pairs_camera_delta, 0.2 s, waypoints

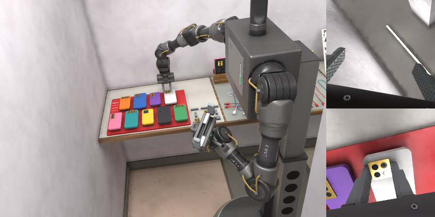R 28 -120 2060, 12 81 57, 99 -13 -3, 32. L 127 44 959, -13 -35 -93, 40 -87 28, 110. Base. Camera 1972, -13 -81 -57

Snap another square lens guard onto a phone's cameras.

R: position x=+1 y=+4 z=+4 rotation rx=+0.2 ry=-0.3 rz=-0.3 grip=-32 | L: position x=+1 y=+0 z=+0 | base forward=+0 left=+0 turn_left=-0.1
